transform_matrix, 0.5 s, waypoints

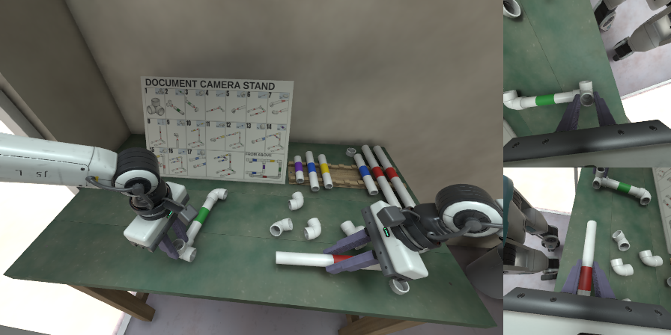R 296 -226 67, 14 48 -87, 96 -26 1, 26. L 399 127 55, 0 1 -100, -89 46 1, 32. Base. Head -10 44. Camera 151 -14 536, 71 -12 -69, -17 -98 0
right matrix: 0.226 0.964 0.138 0.296 0.835 -0.264 0.482 -0.226 0.501 0.006 -0.865 0.067; gripper: 0.026
left matrix: -0.462 -0.887 -0.003 0.399 -0.887 0.462 0.010 0.127 -0.007 0.007 -1.000 0.055; gripper: 0.032
base: 0.000 0.000 0.000
head: -0.174 0.767

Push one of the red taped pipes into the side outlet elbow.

right matrix: 0.226 0.964 0.138 0.296 0.835 -0.264 0.482 -0.226 0.501 0.007 -0.865 0.067; gripper: 0.000
left matrix: -0.249 -0.968 -0.002 0.397 -0.968 0.249 0.005 0.128 -0.005 0.004 -1.000 0.050; gripper: 0.022
